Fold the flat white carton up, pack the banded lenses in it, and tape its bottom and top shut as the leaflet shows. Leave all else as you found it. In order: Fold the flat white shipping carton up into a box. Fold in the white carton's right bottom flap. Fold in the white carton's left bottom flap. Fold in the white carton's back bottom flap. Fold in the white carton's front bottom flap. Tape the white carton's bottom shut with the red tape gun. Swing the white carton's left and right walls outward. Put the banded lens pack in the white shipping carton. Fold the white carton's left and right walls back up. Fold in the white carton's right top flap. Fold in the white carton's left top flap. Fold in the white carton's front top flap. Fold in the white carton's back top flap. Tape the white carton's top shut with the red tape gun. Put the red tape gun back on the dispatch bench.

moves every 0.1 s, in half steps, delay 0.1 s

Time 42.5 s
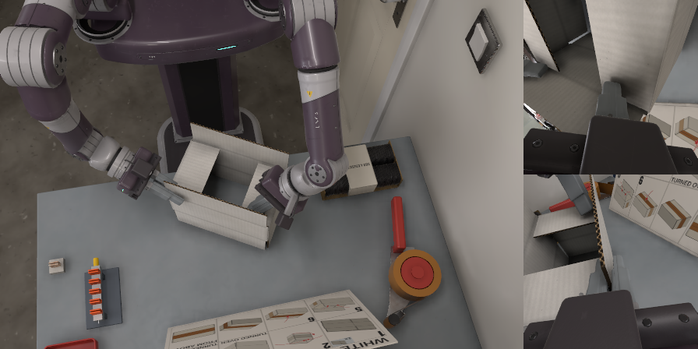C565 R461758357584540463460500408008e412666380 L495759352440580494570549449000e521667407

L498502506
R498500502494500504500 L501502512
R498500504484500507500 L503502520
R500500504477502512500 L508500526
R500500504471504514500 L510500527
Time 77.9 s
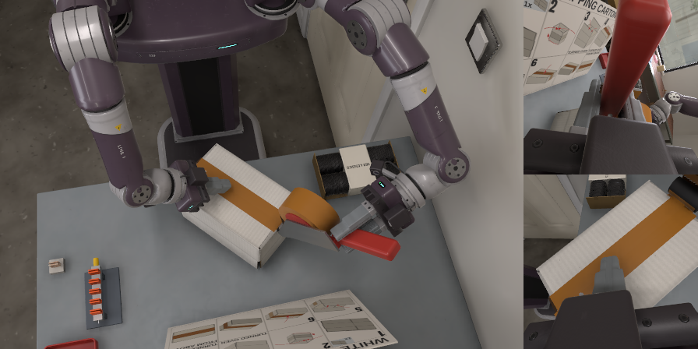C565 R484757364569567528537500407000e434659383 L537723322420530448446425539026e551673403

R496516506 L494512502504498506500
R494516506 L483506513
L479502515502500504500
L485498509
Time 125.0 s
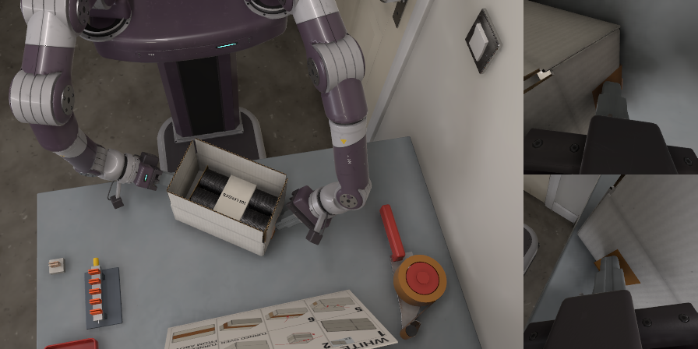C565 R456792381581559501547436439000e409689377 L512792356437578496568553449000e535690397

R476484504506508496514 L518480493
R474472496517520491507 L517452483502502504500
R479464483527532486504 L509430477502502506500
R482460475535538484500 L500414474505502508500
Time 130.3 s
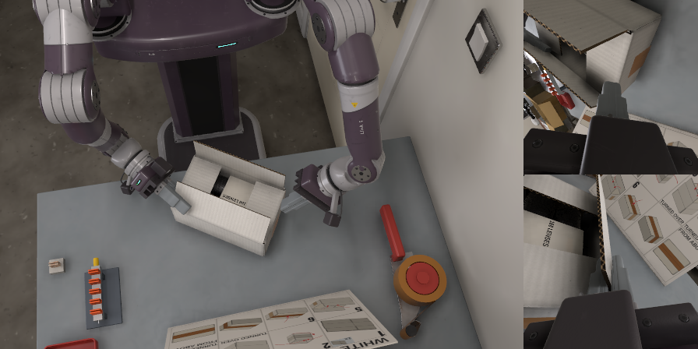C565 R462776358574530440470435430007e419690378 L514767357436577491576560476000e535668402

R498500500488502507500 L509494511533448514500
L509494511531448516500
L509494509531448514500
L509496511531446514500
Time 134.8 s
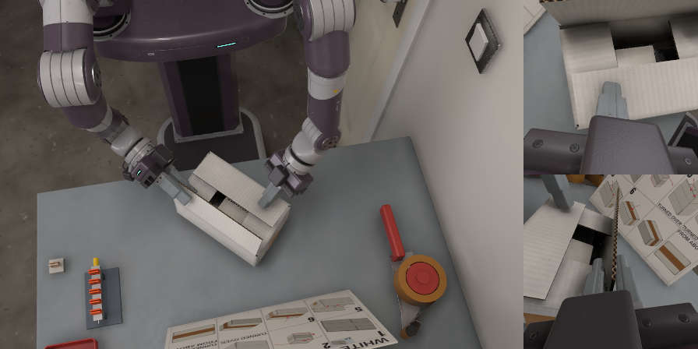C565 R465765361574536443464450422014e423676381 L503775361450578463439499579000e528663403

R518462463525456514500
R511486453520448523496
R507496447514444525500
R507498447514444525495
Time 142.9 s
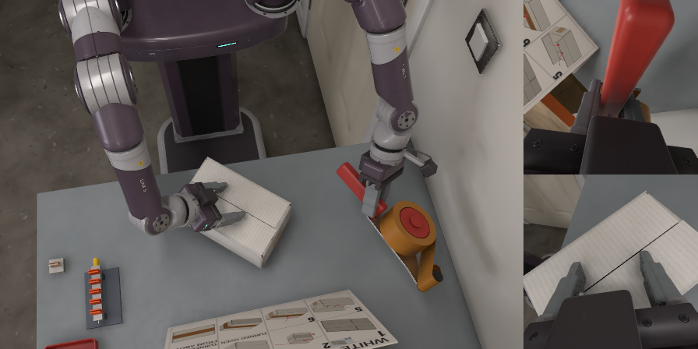C565 R487775362565566538551500414070e438678376 L559758353491584446563547562026e543656418

L430408529495462544500
L430410527497464546500
L424416527499464548500
L416424530499464550500e455452551
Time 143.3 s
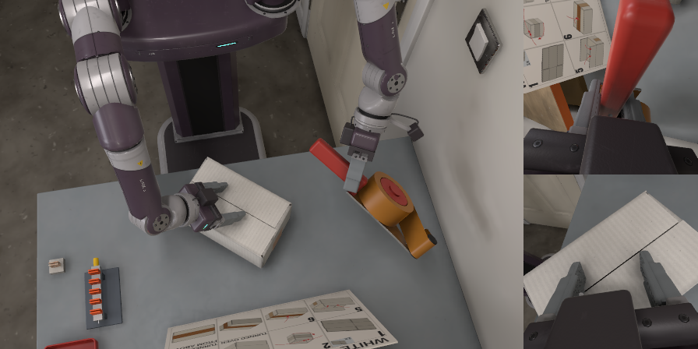C565 R487775362565566538551500414071e438679376 L545740359481578440524563574026e535641427

L404440530499466550500
L396460531501466550500
L390472529505468550500
L390478529505470550500
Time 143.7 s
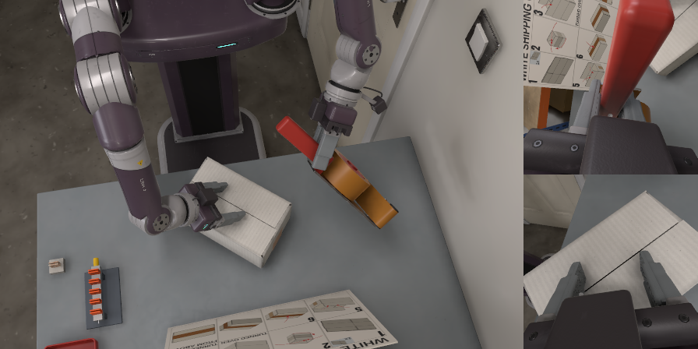C565 R487775362565566538551500414070e438679376 L526730366471570435480562576026e526632437

L390478529505470550500
Re502506502 L388478532507470552500e463484516
L386478534512472553500
L390478531511474551500
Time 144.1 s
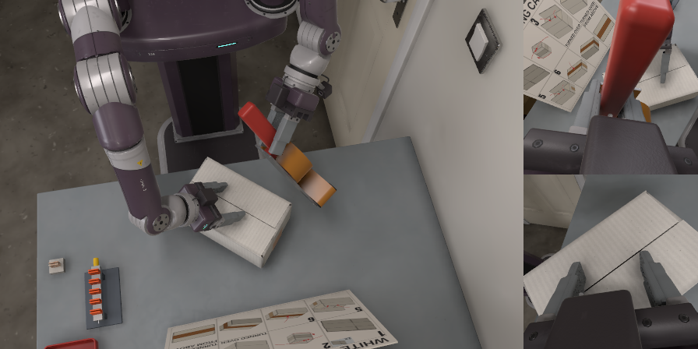C565 R486775362565566538551500414071e438679376 L503726372461562432444543571026e518629441

L388478534514474553500
L390476533514476553500
L390478533516478553500
L390478533518480553500
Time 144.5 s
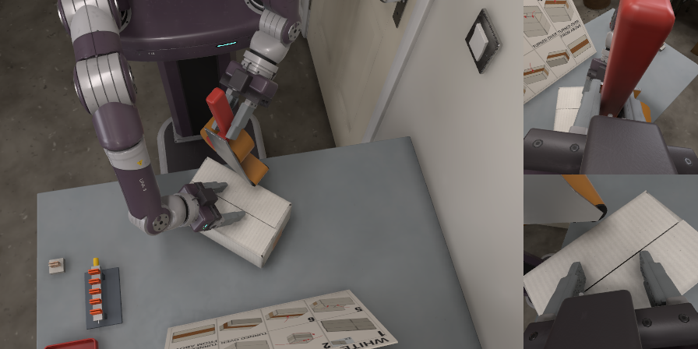C565 R486775362565566538551500414071e438679376 L481722379453552429421510560026e510628445

L393492521515484545500
L402520502508490530500
L413546486503494514500
L428562477500498502500
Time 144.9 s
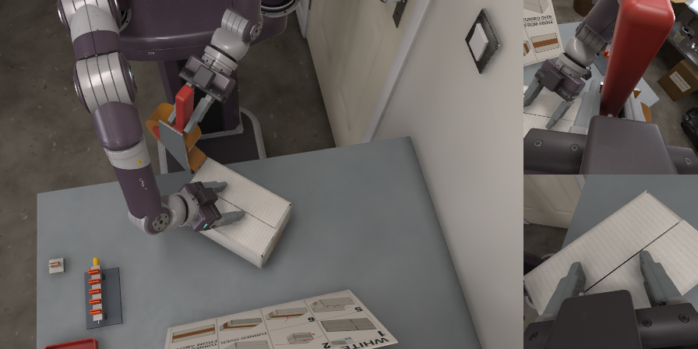C565 R486775362565566538551500414071e438679376 L460724381448545427415483551026e500631442

L451564481498502496500
L475556492
L494536500500502498500
L502514504
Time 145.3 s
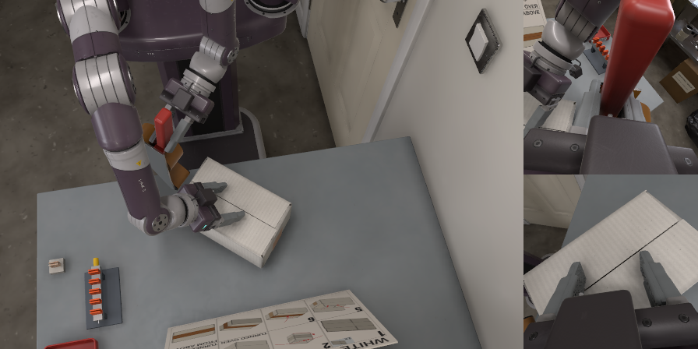C565 R486775362565566538551500414071e438679376 L451737377449545427415486551026e488642431

hold
hold
L500498500
L502506500
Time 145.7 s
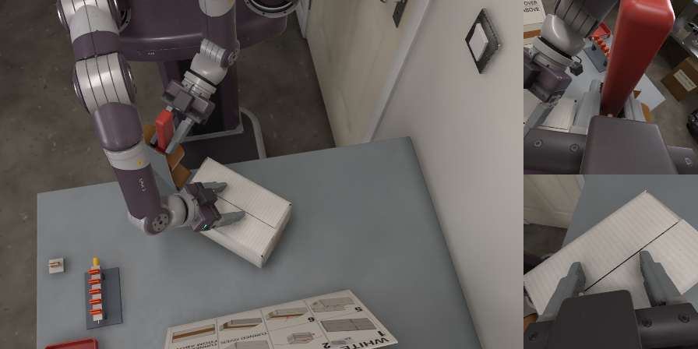C565 R486775362565566538551500414071e438679376 L451738378449545427415486551026e487644430

L506522500
L512528497
L514522495
L516512493
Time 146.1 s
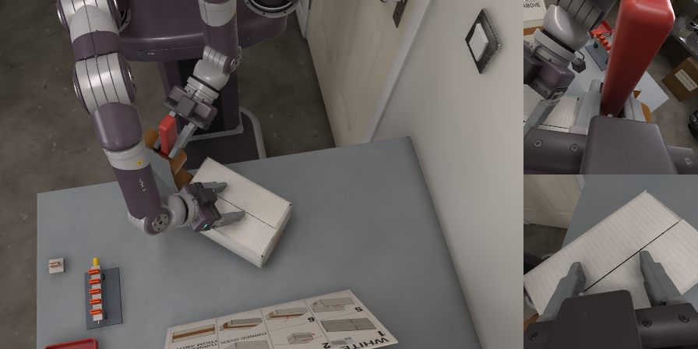C565 R486775362565566538551500414070e438679376 L452742377449545427415486551026e487647427

L519504491
L519500491
L521500491
L517500491
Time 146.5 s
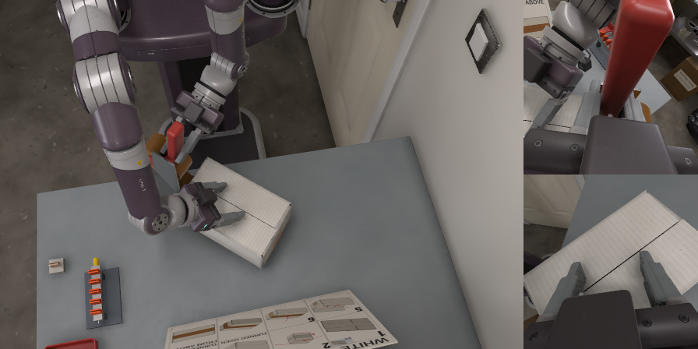C565 R486775362565566538551500414071e438679376 L456744375448545428416484551026e489649424

hold
L508498497
hold
hold
L508486497
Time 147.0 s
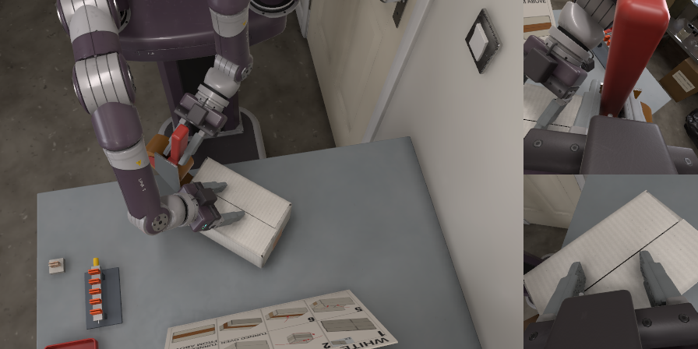C565 R486775362565566538551500414071e438679376 L457744374447545428416483551026e491650423

L510476495
L512470495496498494500
L512468495
L512468495496500494500
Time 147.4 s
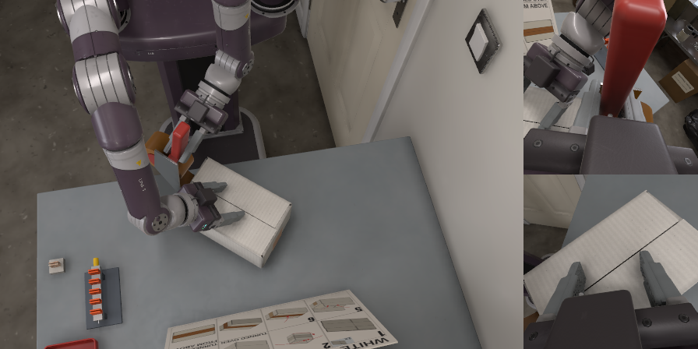C565 R486775362565566538551500414071e438679376 L458740374448545428415482550027e492647425

L512468493
L514470493496500494500
L512468493496500496500
L514468493
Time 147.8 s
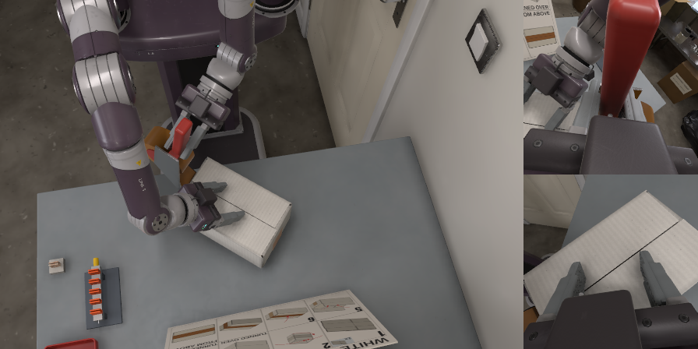C565 R486775362565566538551500414071e438679376 L459734373447545428416481550027e495641428

L515468491498500496500
L516470493498500498500
L514472493500500500500
L512488495500500502500
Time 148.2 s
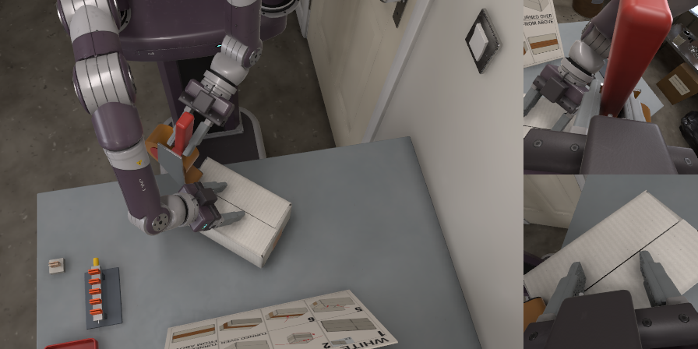C565 R486775362565566538551500414070e438679376 L461728372447544428416481550026e498637432

L508502497500500502500
L506514500500500502500
L506512500500500502500
Le498504474
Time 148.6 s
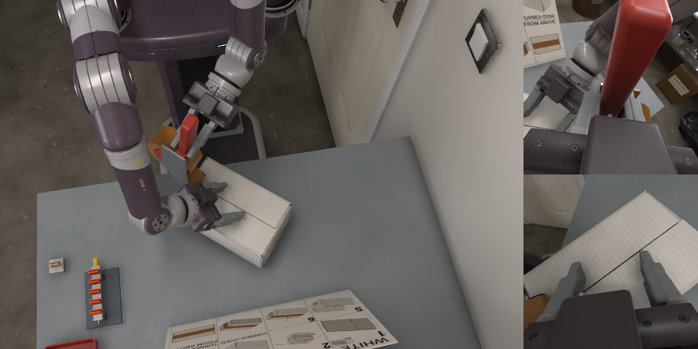C565 R486775362565566538551500414070e438679376 L463729371446544428416480551026e500637431

L504508502
hold
L500508502502500500500
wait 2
R514502493500506502500 L506506498504500502500
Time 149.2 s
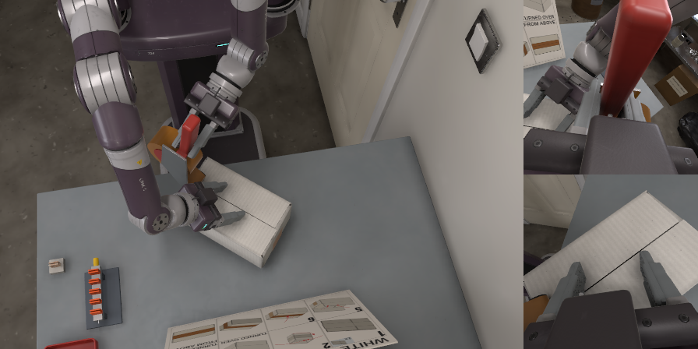C565 R486775362565566538551500414071e438679376 L463729371446543428416479551026e500637430

R523494482500512502462 L510506495504500504500
R510488469 L518506493504500506500
R483486461500504500460 L521506491504498506500
R457492459500502500476 L523506488504498504500
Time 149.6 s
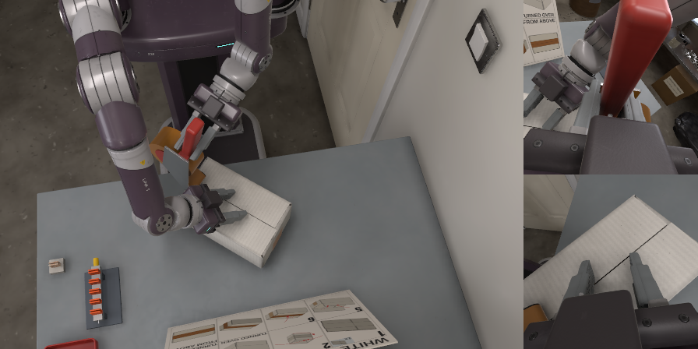C565 R489775359566567535546500411033e439679376 L465729370444543429417475550026e502637429

R443498460498500500478 L521506491504500502500
R452504471 L523506490502500502500
R471510484 L525506488502500502500
R489514493 L525506488502498502500
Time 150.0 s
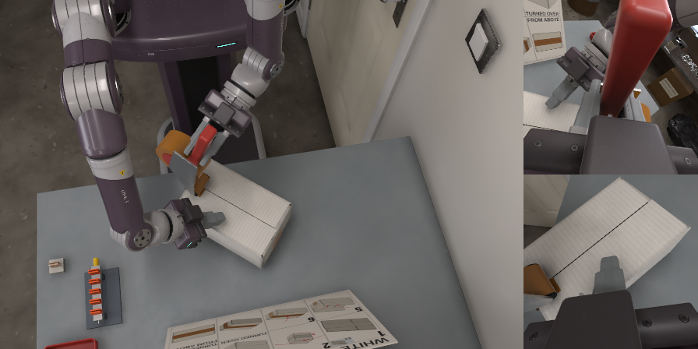C565 R479774351566567534546500411000e432681374 L469729367442543430418471550026e505638426

R498516498 L525506488502498502500
R500512502 L527508490502500502500
R500512504 L529508486504500504500
L539510479506500506500
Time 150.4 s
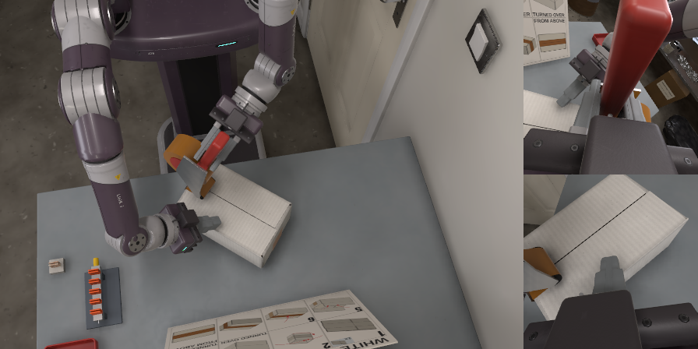C565 R478775349567567534546499411000e431684373 L474729364441542431419467549026e509639424

L548512473506498506500
L556514468507498508500
L556516468505498508500
L556516468504498506500
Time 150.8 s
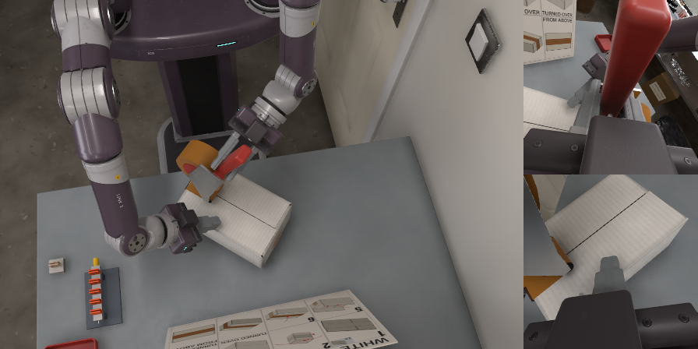C565 R478775349567566534546499411000e431684373 L483730359437540433423458547026e517642420

L556516468504498504500
L556516468506500504500
L556516468504500506500
L556514466504498506500
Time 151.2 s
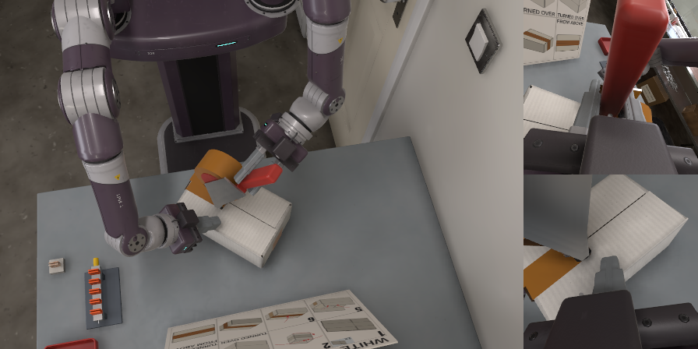C565 R478775349567566534546499411000e431684373 L494732353434538436427448544026e526646415

L554514468504498504500
L554514468504498504500
L554512468502498504500
L556512466502498504500
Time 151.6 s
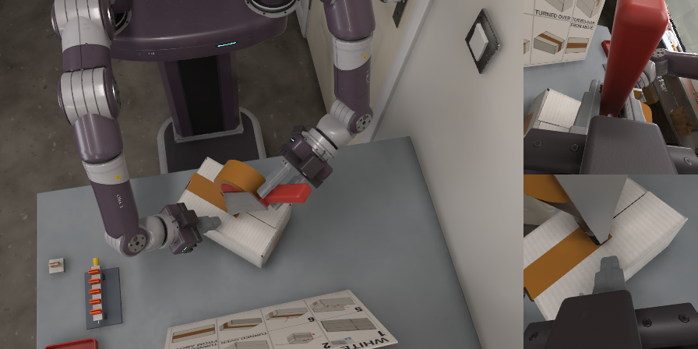C565 R478775349567566534546499411000e431684373 L505734346430536438432440541026e534652411

L556512468502498504500
L554514468502498504500
R500510506 L554514468502498502500
R501500508 L554514468502498502500
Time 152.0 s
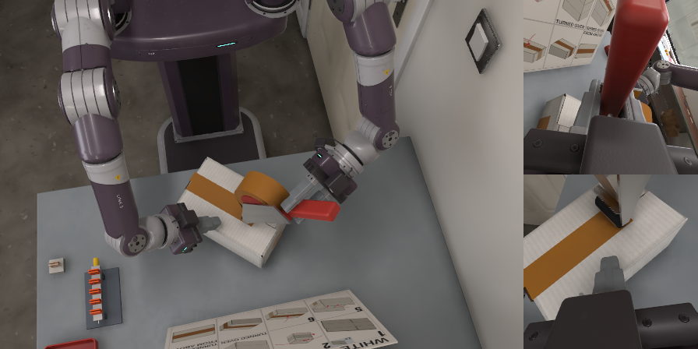C565 R478775349567566534546499411000e431684373 L516736339428533439437433539026e541659408

R503490514 L554512468502498502500
R510488531500500502500 L556512468502498502500
R516490553 L554512470500498500500
R516494565 L552512472500498500500
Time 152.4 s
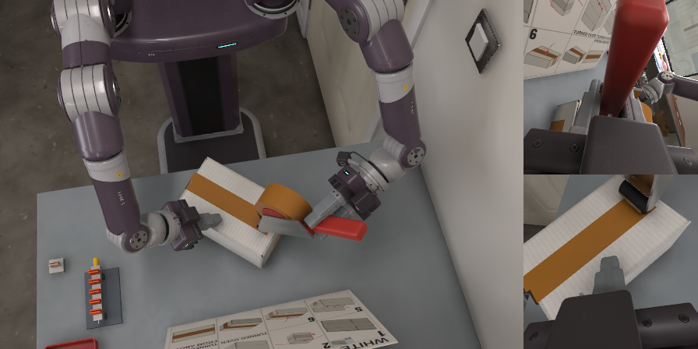C565 R479774352566567534546500411000e432680374 L528738332426531441441427536026e548668406

R516496561 L548512473500498500500
R511504543 L540514475500498500500
R506512524 L531514480502496504500
R499516510 L513512491505498508500
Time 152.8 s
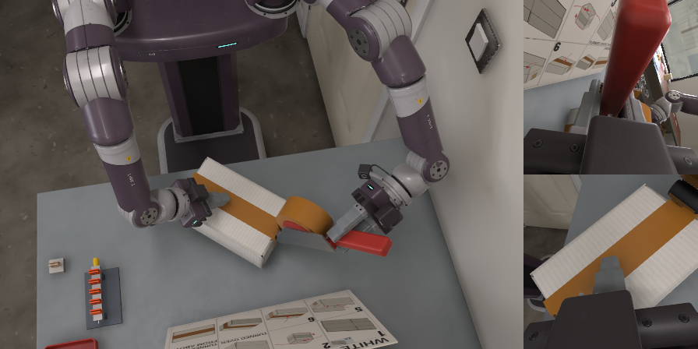C565 R482774363566567534546500411000e435674377 L538741327425530441443426535026e553678404

R496518506 L496512502504498506500
L483508511502498504500
L477502514502500504500
R498516504
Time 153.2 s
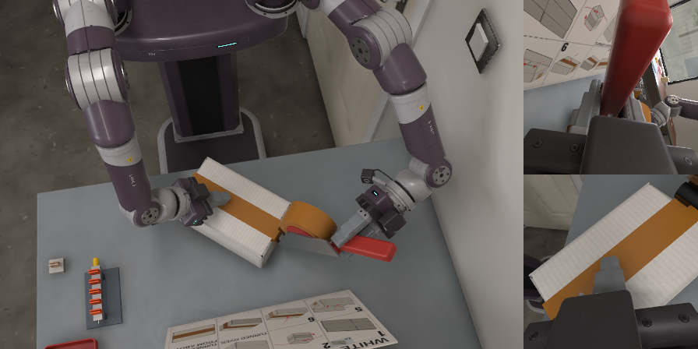C565 R482775364566567534546499411000e435676376 L539743326425529441445423533026e554681404

L492498503502502504500
hold
hold
R498516504 L492502501505500508500
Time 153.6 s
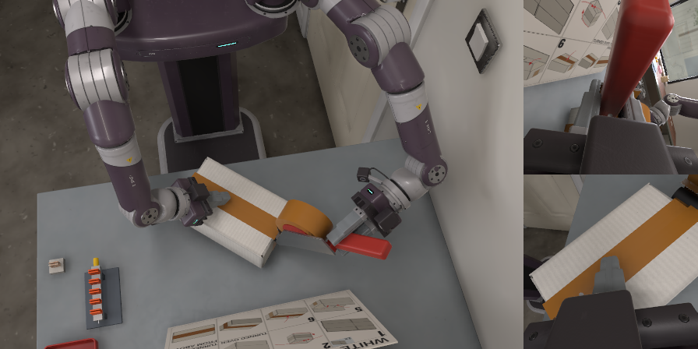C565 R483775364567566534546499411000e435676376 L537744327424529441445423533026e553681404

L488510497505500510500
L486522497505500512500
L488528501507500512500
L490532503
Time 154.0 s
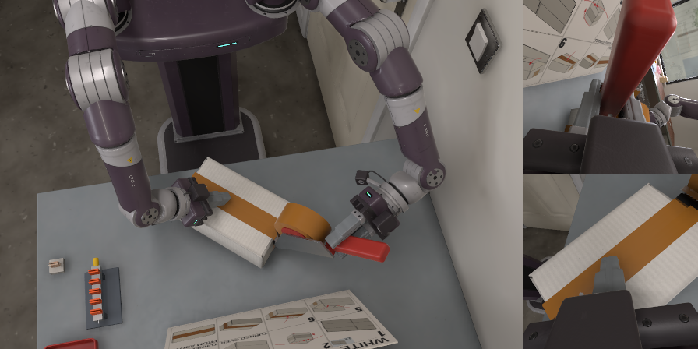C565 R483775364567566534546500411000e435676376 L536747326424528441446422532027e553684403

L492534503
L492536505505500510500
L490532505
L485514509502500502500
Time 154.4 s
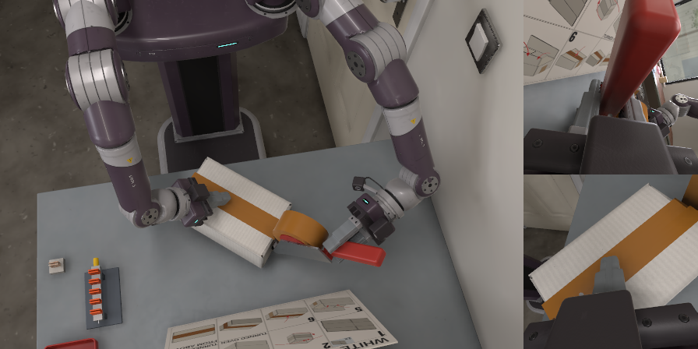C565 R483775364567566534546499411000e435676376 L536754326424528442447421531027e553691402

L477494512498502496500
L469476516493502490500
L465474518491502487500
L465472518491502485500
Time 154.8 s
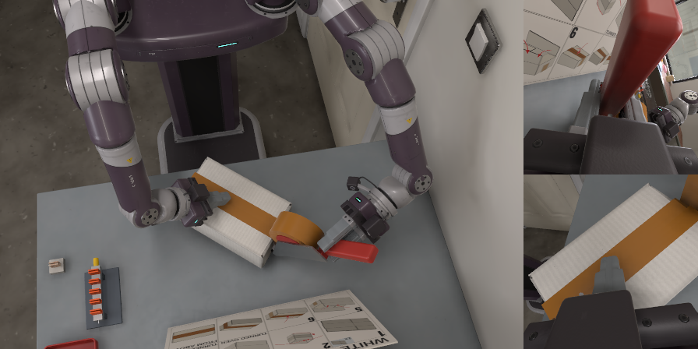C565 R483775364567566534546499411000e435676376 L533755327426531440442427535027e552686402

L469472518491502485500
L473476516493502488500
L479482511495502490500
L500488498498502496500
